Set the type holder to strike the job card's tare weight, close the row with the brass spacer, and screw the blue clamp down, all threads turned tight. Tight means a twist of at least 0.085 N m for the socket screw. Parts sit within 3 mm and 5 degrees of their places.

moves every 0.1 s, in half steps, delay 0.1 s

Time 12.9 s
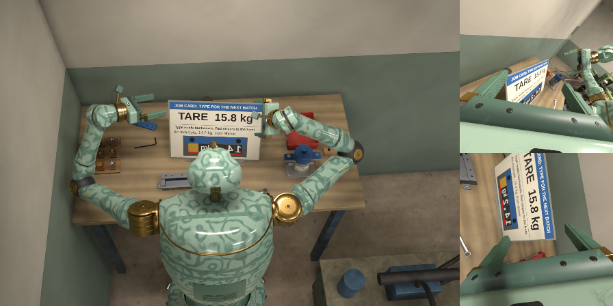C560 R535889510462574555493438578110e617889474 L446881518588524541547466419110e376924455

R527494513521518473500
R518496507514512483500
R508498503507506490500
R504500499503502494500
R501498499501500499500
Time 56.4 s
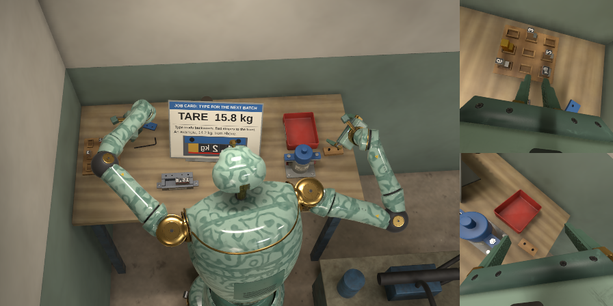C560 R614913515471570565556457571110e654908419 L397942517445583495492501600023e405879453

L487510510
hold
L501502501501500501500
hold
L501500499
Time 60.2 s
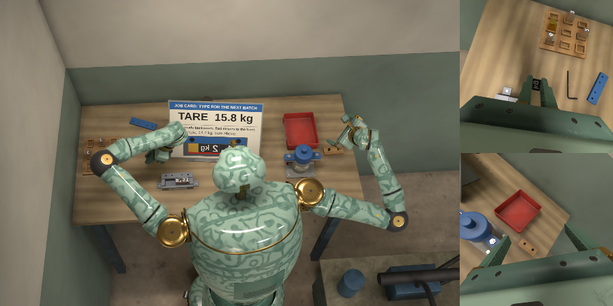C560 R614913515471570565556457571110e654908419 L435937487444583495492500600016e408871452

L583502439
L569508447
L552514459
L531514477499500499500
L513510490
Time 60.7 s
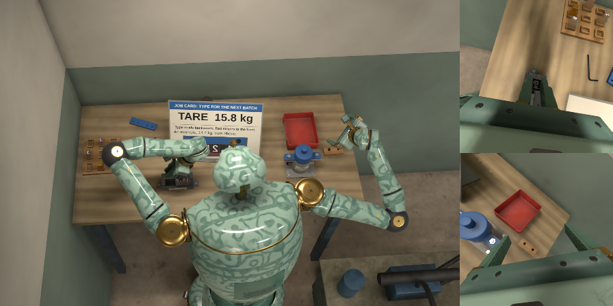C560 R614913515471570565556457571110e654908419 L452939474444583495492501600016e416873460

L503506497
hold
hold
hold
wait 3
L500514500
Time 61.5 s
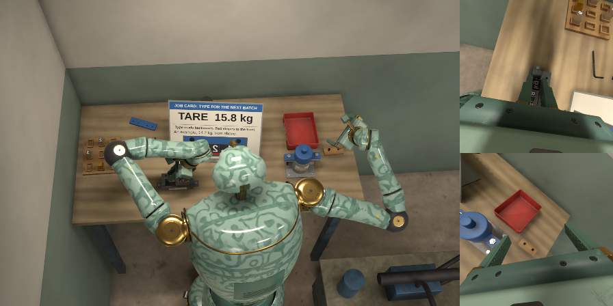C560 R614913515470570565556457571110e654908419 L453940474445583495492501600016e416874461

L500530500501502501500
L500538500
L501534499
L501528499
L501524499
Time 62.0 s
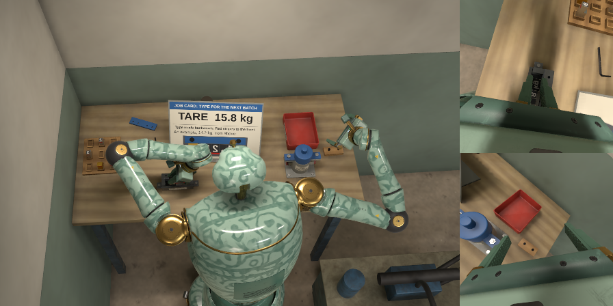C560 R614913515470570565556457571110e654908419 L453947474444583495492501600016e416879463

L503514500
L506504500
hold
hold
hold
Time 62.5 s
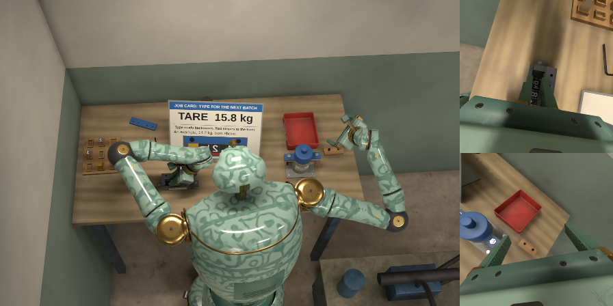C560 R614913515471570565556457571110e653908419 L453951474444583495492500600016e417882465

L503500500500500497510
L503500500500500497507
L501500499500500500500
hold
hold
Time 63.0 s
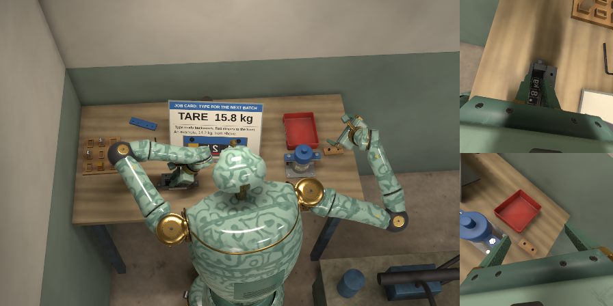C560 R614913515470570565556457571110e654908419 L454951474444583495492500600023e417882465

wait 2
L494470500
L483446503
L453452510
L422476519500498500500
L405492524
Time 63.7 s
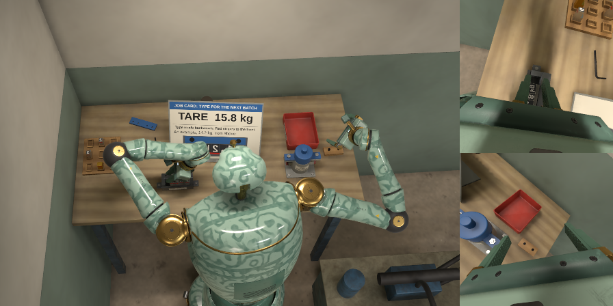C560 R614913515470570565556457571110e654908419 L447943475444583495492500600023e410875456

L401496526
L403496524
L401496526501498501500
L400498524
L400500524
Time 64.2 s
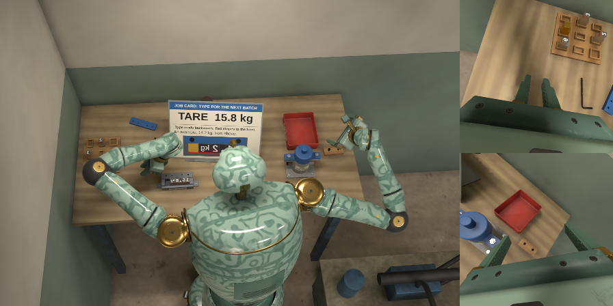C560 R614913515470570565556457571110e654908419 L423942481445583494491501600023e399874442

L403498524
L401498526501498501500
L401498526
L403500524
L417506522
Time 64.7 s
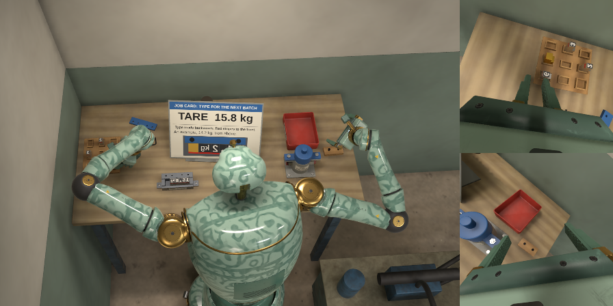C560 R614913515470570565556457571110e654908419 L397942488445583494489500599023e393877430

L438512517
L465514510
L487510504
L497504500
hold
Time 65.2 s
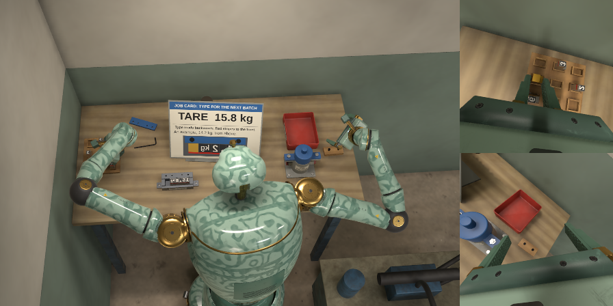C560 R614913515470570565556457571110e654908419 L383944491445583494489500599023e391880428

hold
L500500500500498500500
hold
hold
hold
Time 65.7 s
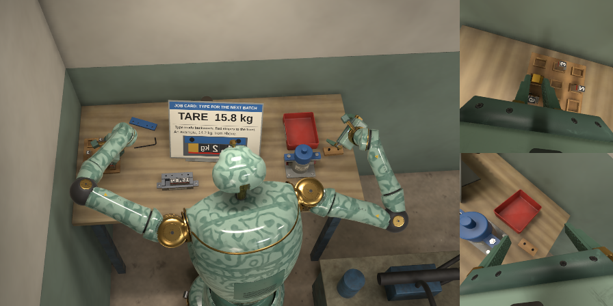C560 R614913515470570565556457571110e654908419 L383944492445583494488500599023e391880429

L490508499500502500500
L480518500
L479524499500502500500
L484524499
L493520499
L496514499
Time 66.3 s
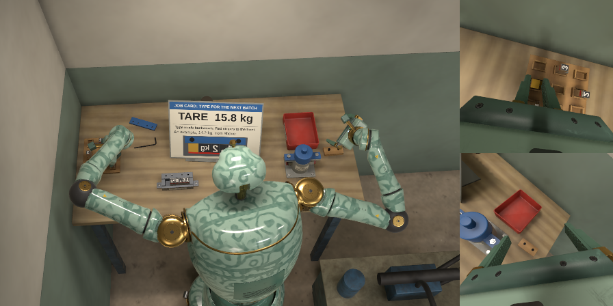C560 R614913515470570565556457571110e653908419 L379949491445583494490500599023e390883428

L499508499
hold
hold
L500498500500500500485
hold
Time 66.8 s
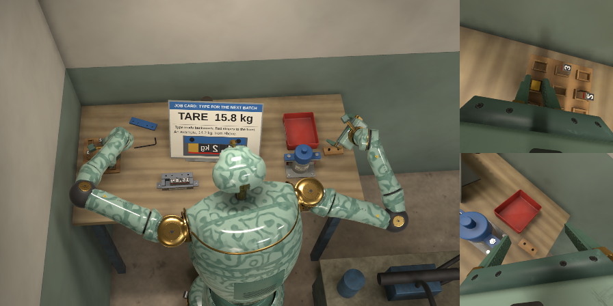C560 R614913515470570565556457571110e654908419 L379951491444583494490500599023e390884428

L500500500
hold
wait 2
L500468500
L506438497
L530432490
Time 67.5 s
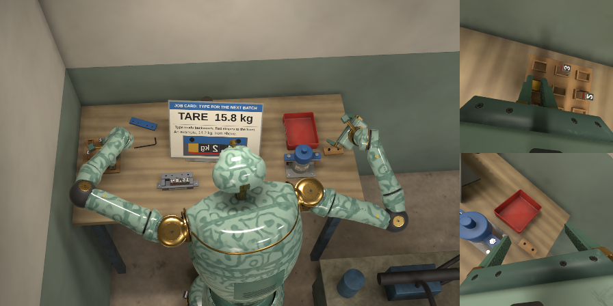C560 R614913515471570565556457571110e654908419 L379949492444583494490500599016e390883428

L558444481e511462497
L582466477e513468507
L596486474500502500500e514478517
L603498473e516480524
L603500470
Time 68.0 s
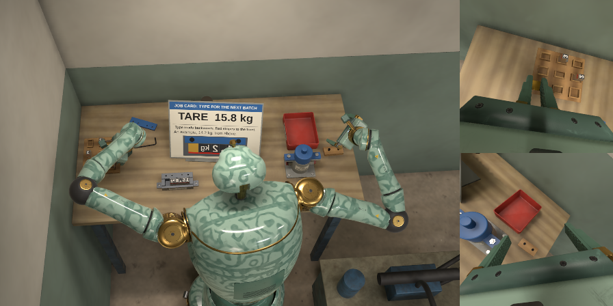C560 R614913515471570565556457571110e654908419 L395937487444583495491500600016e392875428

L605500471
L603500473497500500500
L605500471
L605498471
L605500471
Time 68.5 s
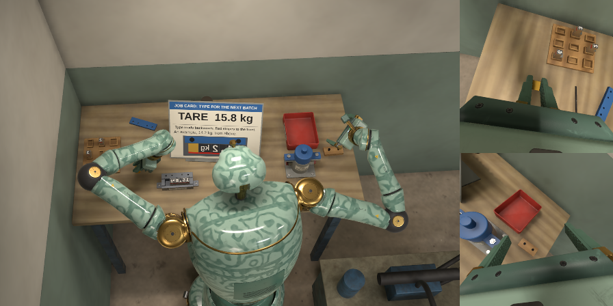C560 R614913515471570565556457571110e653908419 L425937479444582495491500600016e401871442

L600502473499502499500
L586508476
L566514481
L540514489
L516512496
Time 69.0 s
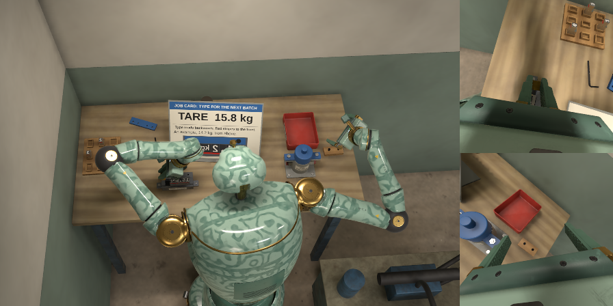C560 R614913515471570565556457571110e653908419 L446938474444582495493501600016e411872455

hold
hold
L501498499
hold
hold
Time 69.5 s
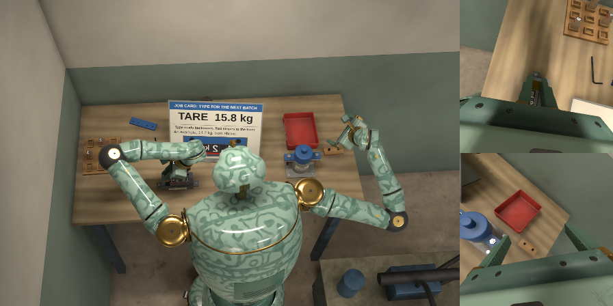C560 R614913515470570565556457571110e653908419 L448940473444583495492501600016e412873457

hold
hold
L500514500
L501528499503498500500
L501534499
L501530499500500500500
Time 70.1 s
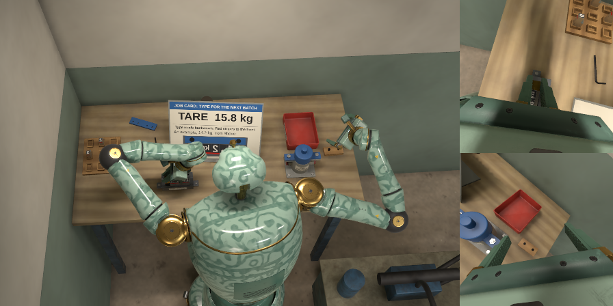C560 R614913515470570565556457571110e653908419 L448944473444583495491500600016e412875458

L500530500
L500528500
L500518500
L500508500
hold
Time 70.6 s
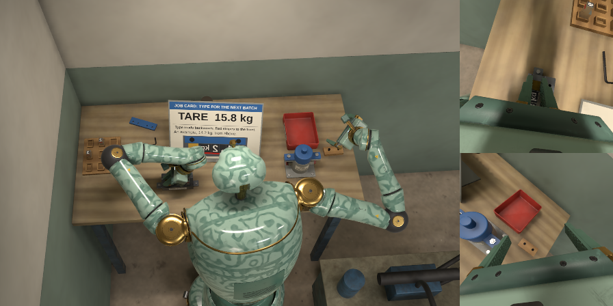C560 R614913515470570565556457571110e653908419 L448951473444583495492500600016e412881461

hold
hold
L500502500500500500510
L500502500500500500507
hold
hold
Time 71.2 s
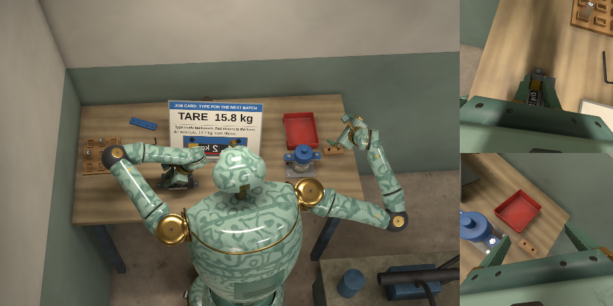C560 R614913515470570565556457571110e653908419 L448951473444583495492500600023e412881461

hold
hold
L497468503499498496500
L490442510499494490504
L473454533496486473500
L456482555493478456504
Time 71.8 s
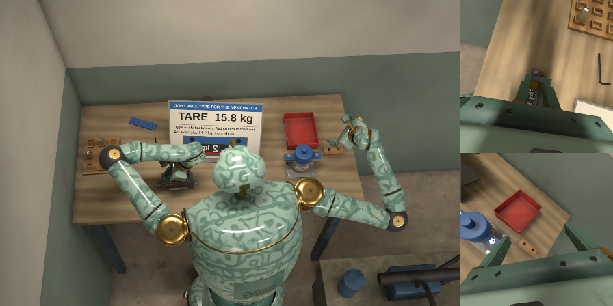C560 R614913515470570565556457571110e653908419 L447945475447584494490501599027e410877457

L445498572488476449500
L448498584490482451504
L458498594493492456500
L468498601497502463504
L478502608503514472500
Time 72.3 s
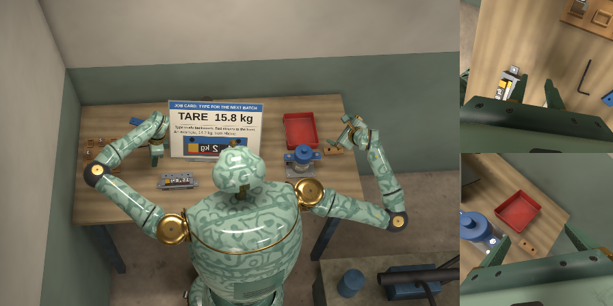C560 R614913515470570565556457571110e653908419 L435942494488597480477517596035e399884447

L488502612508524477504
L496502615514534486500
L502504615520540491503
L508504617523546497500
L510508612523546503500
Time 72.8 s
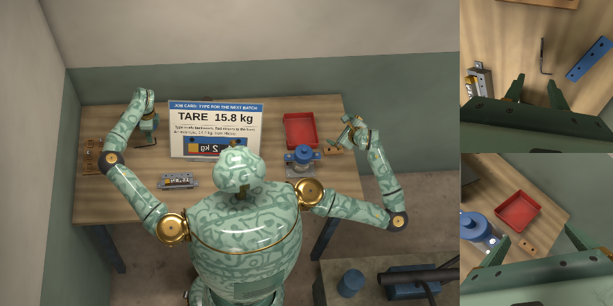C560 R614913515471570565556457571110e653908419 L431943526503599489507511599046e413888464

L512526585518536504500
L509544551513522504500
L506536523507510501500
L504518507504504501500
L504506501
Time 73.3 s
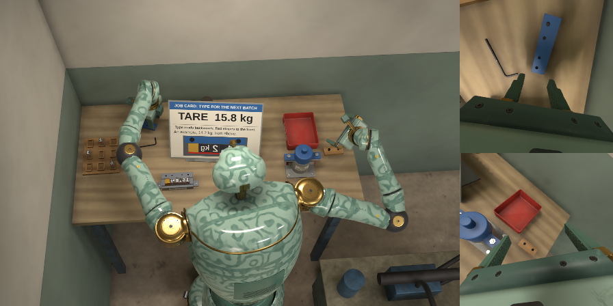C560 R614913515471570565556457571110e653908419 L432950542501600499529500596046e422893470

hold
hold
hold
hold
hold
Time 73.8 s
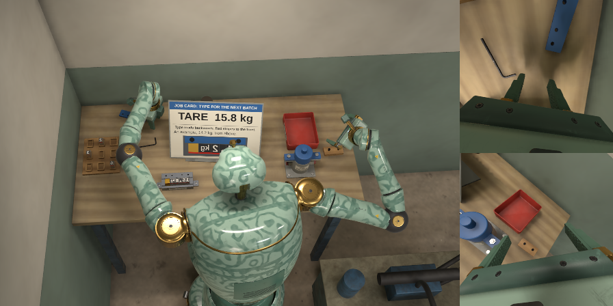C560 R614913515470570565556457571110e653908419 L433951542500600500530500595046e421893470

hold
B500502498
B499510491
B497520482
B495530472
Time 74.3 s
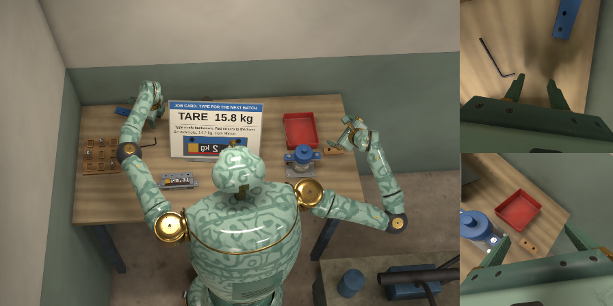C560 R614914513471570566558458570110e652908417 L433951543500600500532500595046e421893471

B494540464
B494548457
B494554451
B494557448
B494559446
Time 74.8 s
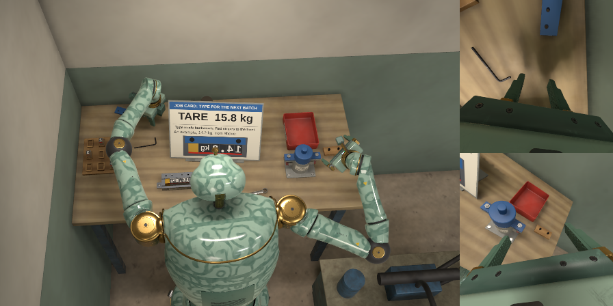C560 R608913489482570569567457560110e634908391 L434951546500600500545500589046e412893476

B493560445
B493558447
B494554451
B495548456
B495541463
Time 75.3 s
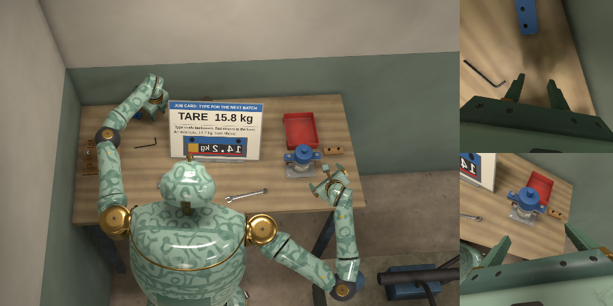C560 R596913461496570572578457546110e602908360 L436951551500600500562500579046e401893487

B496531472
B497521481
B498510490
hold
hold
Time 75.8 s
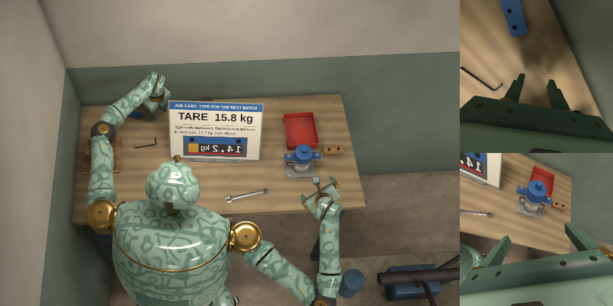C560 R590913451501570572581457540110e584908347 L437951553500600500568500574046e396893493

hold
hold
hold
hold
R477496523497488492500 L490496499500492500500
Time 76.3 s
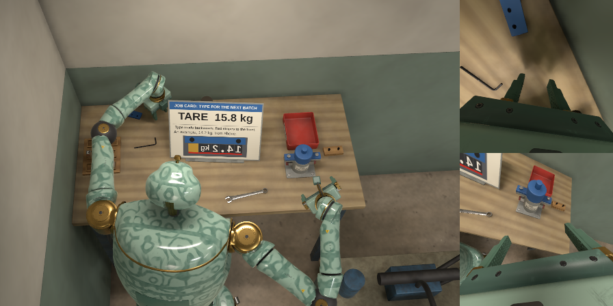C560 R590913451501570572581457540110e585908347 L437951553500600500568500574046e396893492

R452492548493476484500 L479492499500484500500
R435490568490468479500 L469490497500476500500
R428490575491464477500 L465490496500472500500
R421492574491462477500 L462488496497470500500
R414496570493462479500 L459488496497468500500
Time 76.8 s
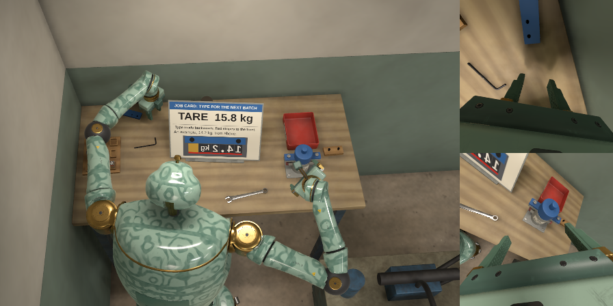C560 R576911466495575566560449561110e595901363 L430949552500600500553500585046e391892492

R410500563493464482500 L460494497499470501500
R407504554494466483500 L466500497500474500500
R417508536497472486500 L475508497500480500500
R429512517497476489500 L482516496500486500500
R455510503499486493500 L490514496500492500500
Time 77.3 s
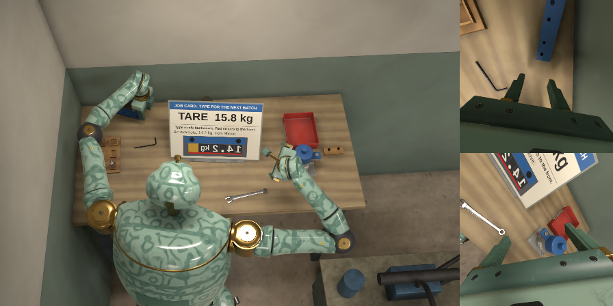C560 R553913480489580559531446578110e603897395 L422949552500600499531501595046e384892490

R479506499500494497500 L496510499
hold
L501502499
hold
hold
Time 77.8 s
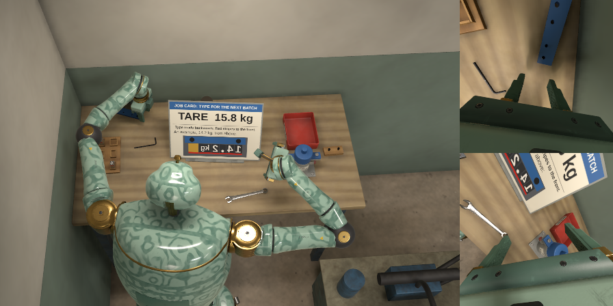C560 R549914480488580559526446580110e603898401 L421951551500600499529501596046e383893490

hold
hold
L499498499
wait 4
L489494509500498500500
L477490517
L475492520501498501500
L477498520501498501500
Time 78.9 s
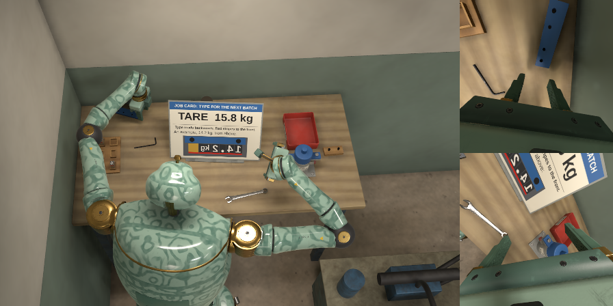C560 R549914480488580559526446580110e603898401 L419950553500600499528501596046e384893490

L484502513
L493506504
hold
hold
L500498500
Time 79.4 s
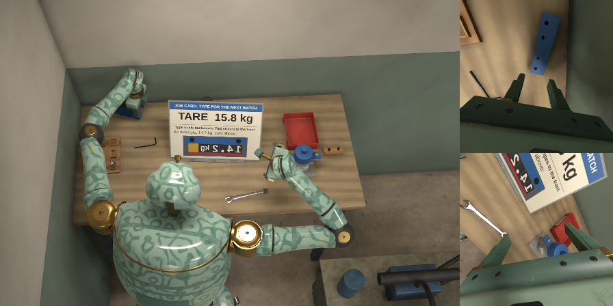C560 R549914480488580559526446580110e603898401 L415951556499600500527501596046e385894490

hold
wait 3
L494516500
L490532501
L489536503
L493530501
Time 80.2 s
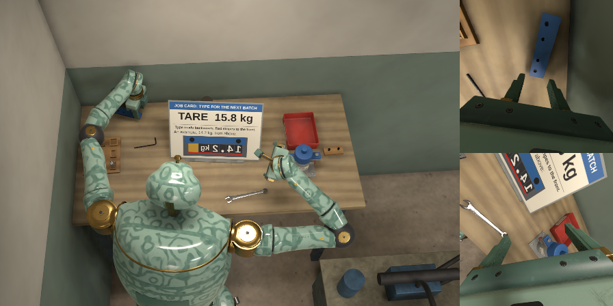C560 R549914480488580559526446580110e603898401 L414954556499600500527501596046e385896491

L497522500
L499516499
hold
hold
L501498499
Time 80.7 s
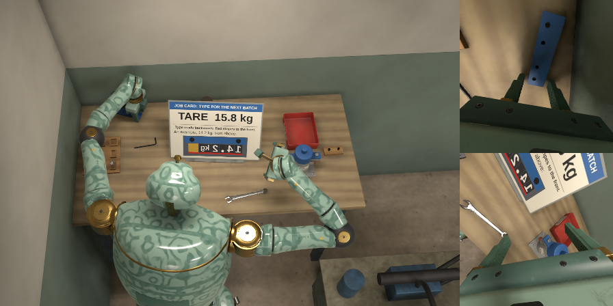C560 R549914480488580559526446580110e603898401 L413960557499600500527501596046e385899491

L501498499500500500460
L500500500500500500460
L500500500500500500461
hold
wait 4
L499468499
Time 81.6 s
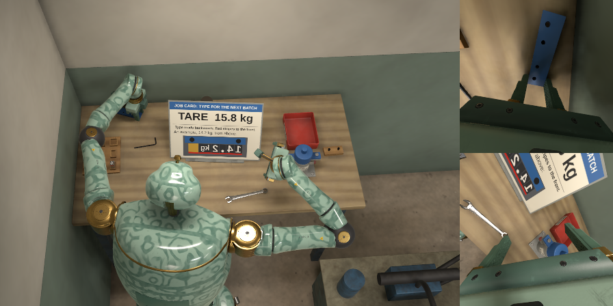C560 R549914480488580559526446580110e603898401 L413960557499600500527501596032e385899491

L499436499
L500420500
L501428499
L501452499
L499476499
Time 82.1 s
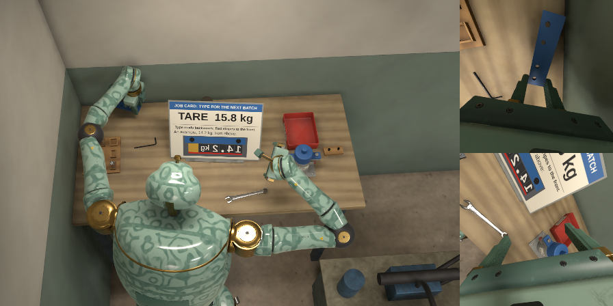C560 R549914480488580559526446580110e603898401 L413946557500600500527500596032e385891490

hold
hold
hold
L500498500501500501500
B499496506
L500496497 B497488517
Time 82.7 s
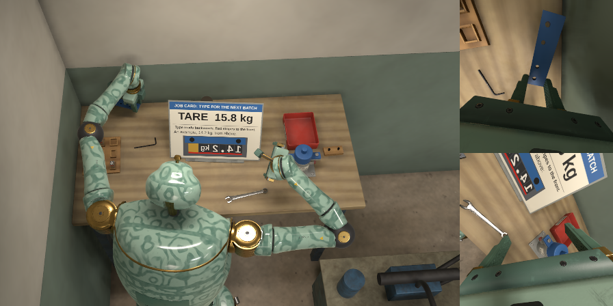C560 R549914480488580559526446580110e603898401 L413944557500600500527500596032e385890490

B495479529
B493471540
B491464550
B490458559
B490453566
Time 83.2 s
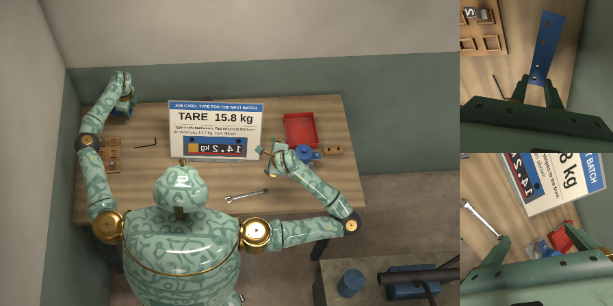C560 R547914486480580556514446583110e614898418 L403944543500600500514500599032e384890470

B489449570
B489447573
B489447574
B489447573
B489449570
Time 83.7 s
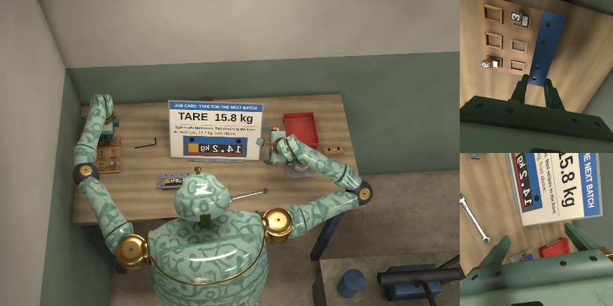C560 R544914496467580550494446584110e623898442 L390943517500600500490500599032e388890445

B490454564
L500498500 B491459557
B492466548
B493473538
B495482526
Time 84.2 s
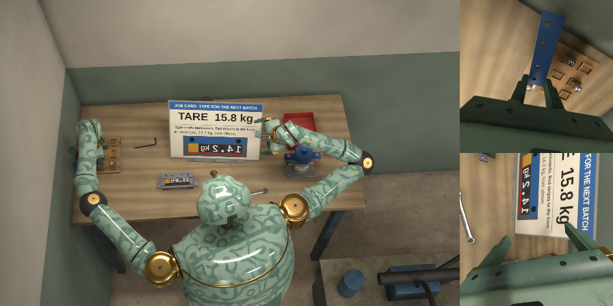C560 R538914505457580541476446580110e628898470 L383944491500600500468500595032e398890420

B498490514
hold
hold
hold
hold
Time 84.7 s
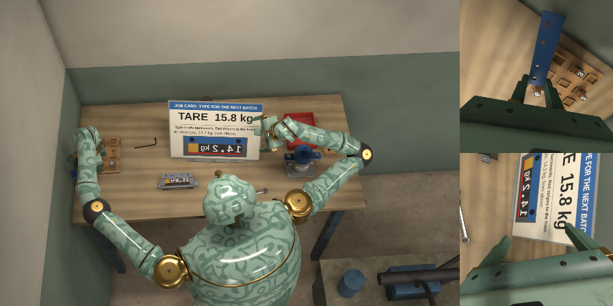C560 R537914506455580539472446579110e628898477 L383944485500600499463500593032e401890415

hold
hold
L511496497497518500500
L525496494497536500500
L535496493494550500500
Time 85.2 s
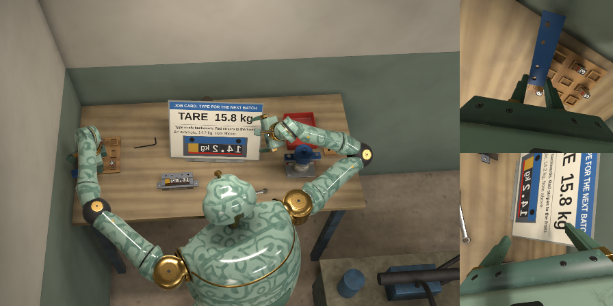C560 R537914506455580539472446579110e628898476 L384944485500600499471501596032e401890415

L538496493493556499500
L540496494494560497500
L538496493494560497500
L540494491494560497500
L541494493493560496500
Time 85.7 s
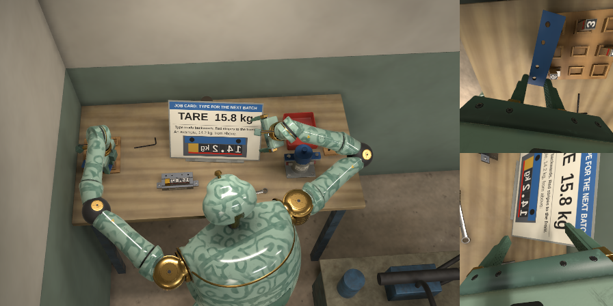C560 R537914506455580539472446579110e628898476 L394943483500600494524506597032e401887414

L541496493494560494500
L538496493494558494500
L538496493494558494500
L541496493494558492500
L541496493494560492500
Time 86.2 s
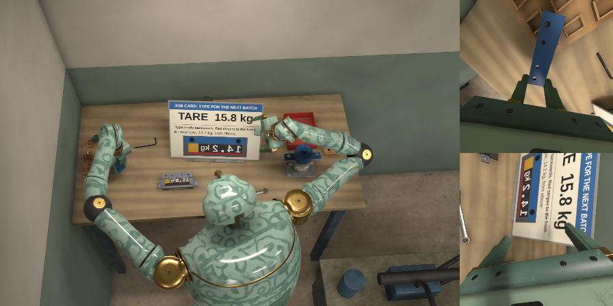C560 R537914506455580539472446579110e628898477 L406943481501599487575508565032e403884416

L538494493496560493500
L538494493496558490500
L541496493496558490500
L538496493496558490500
L538496493494558489500
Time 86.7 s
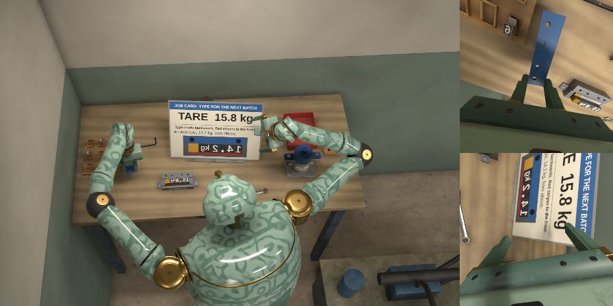C560 R537914506455580539472446579110e628898477 L415942480501598482598503521032e405882417

L540496494496560487500
L540496494496558487500
L541494493496558487500
L540494491496558487500
L538496493496558484500
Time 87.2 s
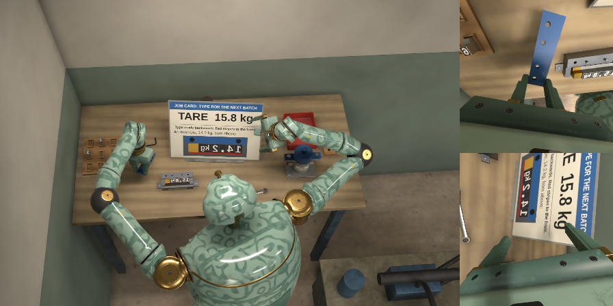C560 R537914506455580539472446579110e628898477 L426942478501597477594491467032e409880420

L540496494494558483500
L540496494496558484500
L538496493497556483500
L540496491496556482500
L538496493496558482500
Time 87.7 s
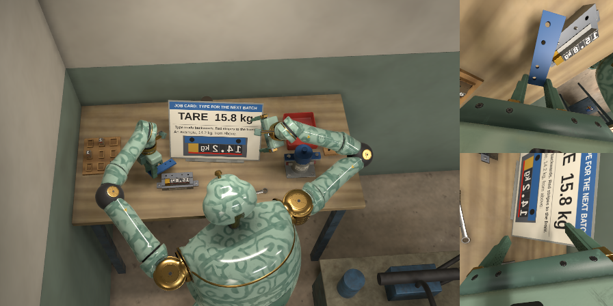C560 R537914506455580539472446579110e628898477 L436941477502596472562477425032e413879423

L540496494496558482500
L538496493497554480500
L534504494496548482500
L527512496497538486500
L517514497499522490500
